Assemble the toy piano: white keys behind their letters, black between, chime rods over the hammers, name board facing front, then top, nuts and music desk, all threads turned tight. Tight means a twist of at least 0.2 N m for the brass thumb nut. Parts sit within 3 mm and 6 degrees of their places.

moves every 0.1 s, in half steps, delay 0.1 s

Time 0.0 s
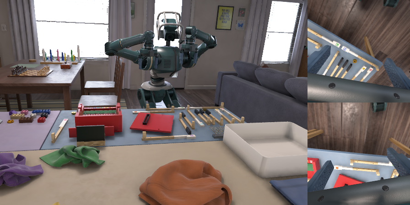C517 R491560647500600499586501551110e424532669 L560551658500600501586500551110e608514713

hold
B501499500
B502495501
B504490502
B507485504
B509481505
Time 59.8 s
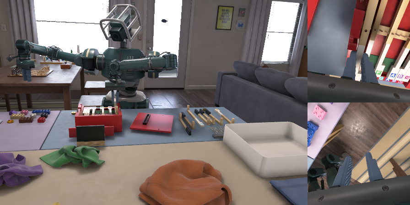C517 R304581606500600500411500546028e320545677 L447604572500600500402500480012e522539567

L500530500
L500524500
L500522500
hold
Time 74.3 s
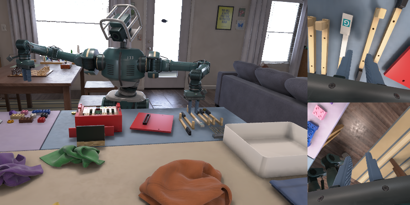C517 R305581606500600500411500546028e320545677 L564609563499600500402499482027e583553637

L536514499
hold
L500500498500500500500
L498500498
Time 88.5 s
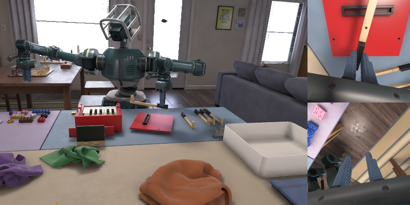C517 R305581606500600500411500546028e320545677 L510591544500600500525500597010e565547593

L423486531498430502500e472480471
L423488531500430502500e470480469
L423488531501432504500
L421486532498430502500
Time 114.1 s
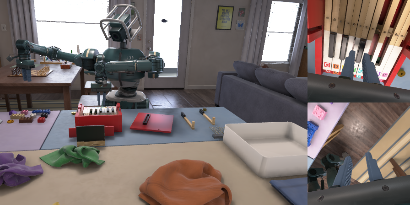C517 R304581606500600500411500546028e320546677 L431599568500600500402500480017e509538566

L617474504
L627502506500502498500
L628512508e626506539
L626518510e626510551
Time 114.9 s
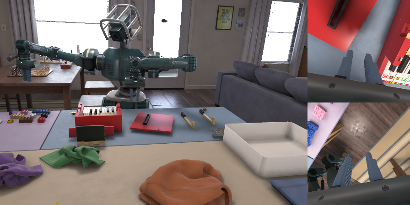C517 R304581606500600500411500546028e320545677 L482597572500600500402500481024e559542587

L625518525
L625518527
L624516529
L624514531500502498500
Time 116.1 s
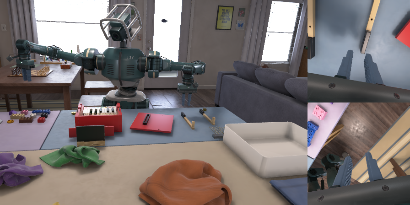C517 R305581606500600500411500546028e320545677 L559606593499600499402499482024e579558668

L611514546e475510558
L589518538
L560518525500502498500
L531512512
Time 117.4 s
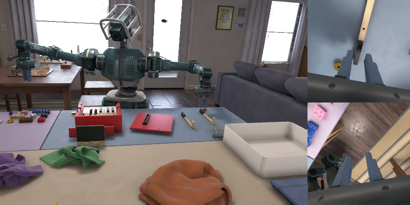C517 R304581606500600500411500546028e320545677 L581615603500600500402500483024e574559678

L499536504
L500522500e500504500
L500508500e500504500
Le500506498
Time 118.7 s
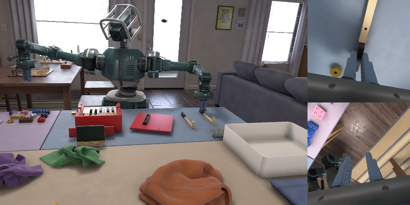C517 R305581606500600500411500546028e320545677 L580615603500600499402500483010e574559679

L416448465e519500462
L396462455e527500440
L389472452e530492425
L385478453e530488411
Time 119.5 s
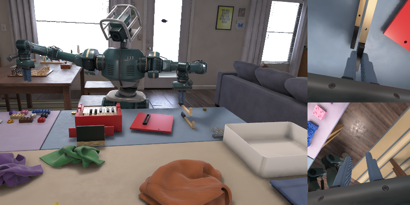C517 R304581606500600500411500546028e320546677 L538601587501600500402500482010e583554644

L383478462
L381478464e472462357
L379478466
L380478468498498500500
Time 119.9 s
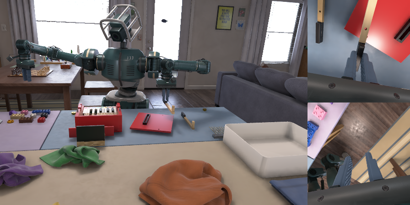C517 R305581606500600500411500546028e320545677 L511595578501600500402501482010e577546613

L378478471
L379478473
L379478475498500502500
L379478476e397464410
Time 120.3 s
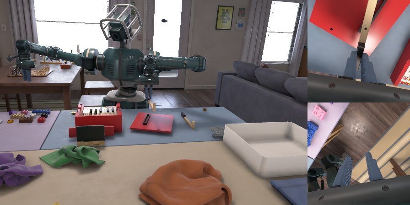C517 R305581606500600500411500546028e320545677 L488592574501600499402501481010e559540587

L378476479
L379476483
L377476485
L377476487
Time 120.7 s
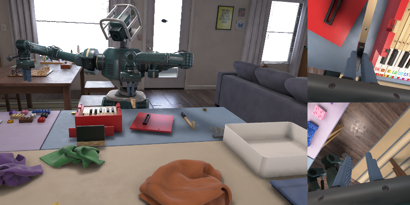C517 R305581606500600500411500546028e320545677 L460586569501600499402501481010e535533572

L376478489
L378480491498498500500
L380486493
L395506494
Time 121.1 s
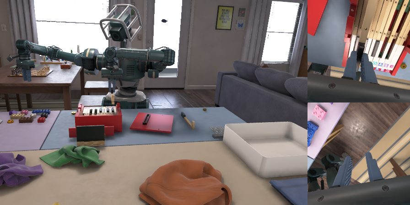C517 R304581606500600500411500546028e320545677 L437582568501600498402501480010e509530568

L415530494
L444552495
L467562496
L485564497
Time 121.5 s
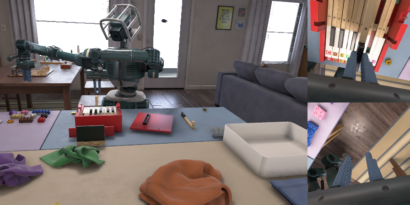C517 R304581606500600500411500546028e320545677 L421591567501600498402501480010e496534567

L496556499
L500536500
hold
hold
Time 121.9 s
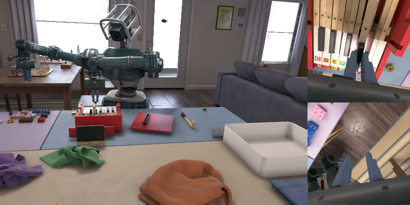C517 R304581606500600500411500546028e320545677 L420599567501600498402500480010e495538566

hold
L502500500502500502500
L502502500504502501500
L500510500504502501500
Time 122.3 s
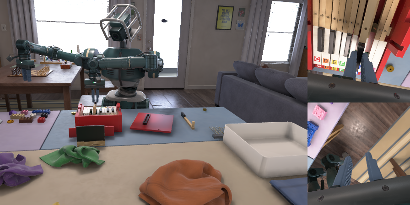C517 R304581606500600500411500546028e320545677 L420599567500600499402500480010e495539566

L500518500
L500526500
L500528500
L500526500
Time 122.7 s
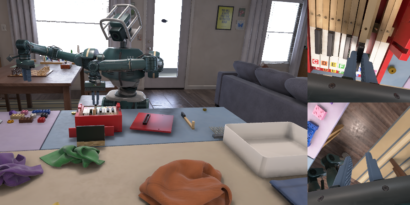C517 R304581606500600500411500546028e320545677 L420604567500600500402500481010e495541566

L500522500
L500522500
L500524500
L500524500
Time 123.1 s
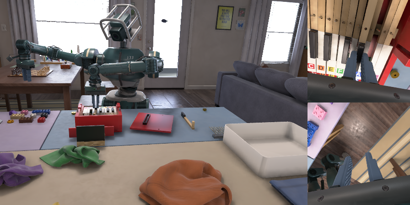C517 R304581606500600500411500546028e320545677 L420609567500600500402500481010e495544565

L500520500
L500512500
hold
hold
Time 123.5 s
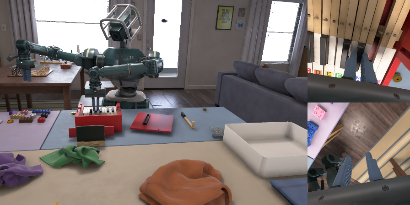C517 R304581606500600500411500546028e320545677 L420612567500600500402500481010e495545565

hold
L500500500500500500510
L500500500500500500506
hold
hold
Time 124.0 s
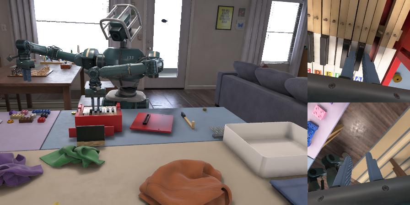C517 R304581606500600500411500546028e320545677 L420612567500600500402500481016e495545565

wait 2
L502468500
L508436500
L531412504
L561414511500500500508
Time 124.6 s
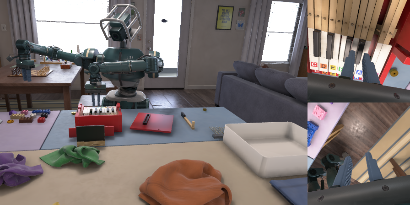C517 R304581606500600500411500546028e320545677 L423601567500600500402500481016e498540566

L594438512
L615474516
L623500517
L628512518e626502529
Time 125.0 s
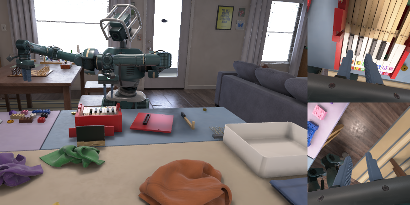C517 R304581606500600500411500546028e320545677 L445593570499600500402499481024e521535568

L628518518500502498500
L628518518
L628518518
L628518518
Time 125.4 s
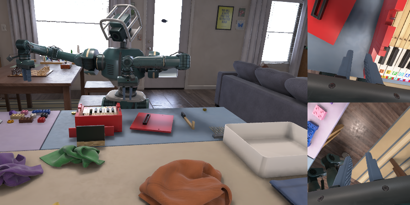C517 R304581606500600500411500546028e320545677 L471596574500600499402499481024e547538578

L628518518
L626516518
L628516520
L628516518
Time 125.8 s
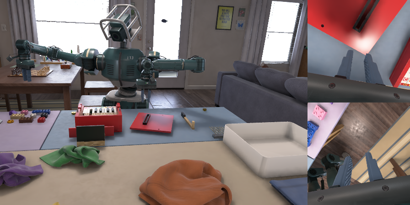C517 R305581606500600500411500546028e320545677 L501600578499600500402499482024e570544599

L628516518500502498500
L628516518
L626516518
L627516516502500498500
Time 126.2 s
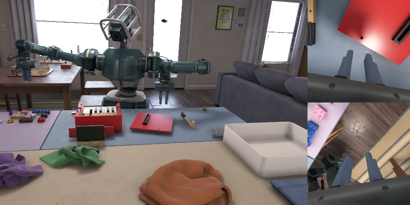C517 R304581606500600500411500546028e320545677 L527603581499600499402499483024e582551630

L625516516
L617518516e497522602
L584530512e495516570
L550540507e495510536
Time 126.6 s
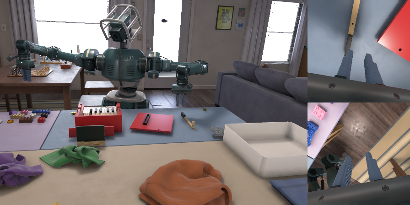C517 R305581606500600500411500546028e320546677 L547607584499600500402499482024e583555651

L521530502
hold
hold
hold
hold
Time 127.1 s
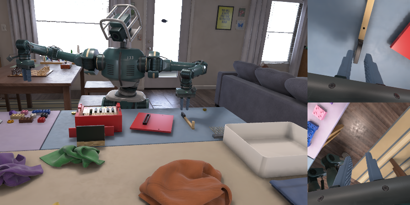C517 R304581606500600500411500546028e320545677 L549611584500600500402500483024e582556652

L499520504
L498538509500502500500
L500542508
L500534502
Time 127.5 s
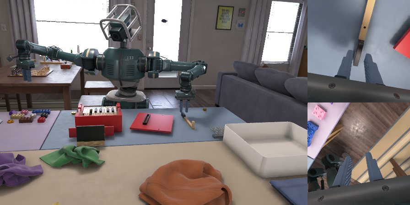C517 R305581606500600500411500546028e320545677 L549617586500600500401500483024e582555653

L500522500
hold
hold
L500500500500500500476
hold
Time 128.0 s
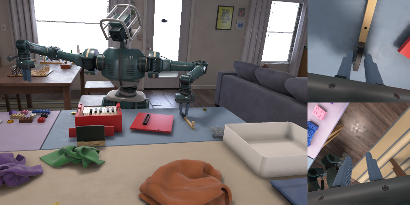C517 R304581606500600500411500546028e320545677 L549620586500600500401500483024e582555653

hold
hold
hold
hold
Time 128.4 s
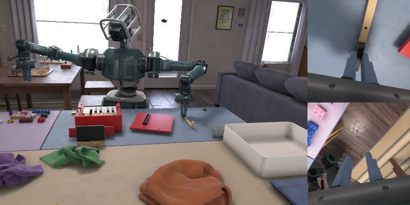C517 R304581606500600500411500546028e320545677 L549620586500600500401500483010e582555653

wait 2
L496468499
L487438498
L458422494
L427426490
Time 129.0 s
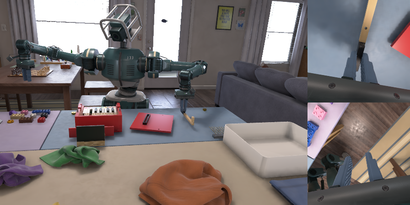C517 R305581606500600500411500546028e320545677 L546609585500600499401500483010e583555651

L399444485500500500500
L384464482
L376476481500498500500
L376478481e471466359
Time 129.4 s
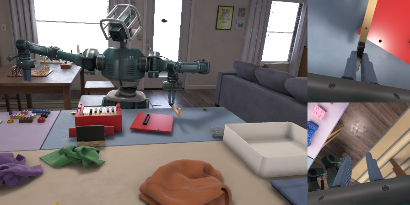C517 R305581606500600500411500546028e320545677 L523600582501600500401501483010e582551628

L376478481e457456360
L378476481498500502500e439456365
L376476481498498502500e424458370
L376476479e409460379
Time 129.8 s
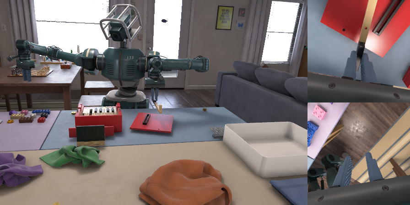C517 R305581606500600500411500546028e320545677 L497595578501600499402501482010e569542599

L378476479e402462393
L378476481e392466407
L379476483e387468420
L376478481e383472433
